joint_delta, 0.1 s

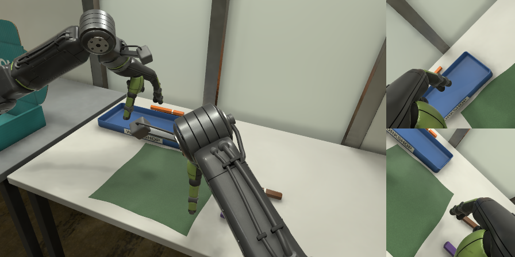R joints 63 52 -55 118 56 -81 41, 490 -186 114, 1 0 -100, 96 27 1, 96, tips 15 -12 123, 24 105 124, 6 106 125, -10 40 66, -21 39 59. L joints 75 14 -53 86 38 -100 50, 589 51 179, 0 0 -100, -100 0 0, 96, tips 15 12 123, 24 -105 124, 6 -106 125, -10 -40 66, -22 -39 60. Torso joints 342. Base. Camera 124 -371 499, 74 43 -52, 53 -84 6

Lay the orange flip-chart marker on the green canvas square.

R500502501505501499502500t500500500i500500500m499500500r500500500l500500500 L500501500506500497502500t500500500i500500500m500500500r500500500l501500500 B546500454
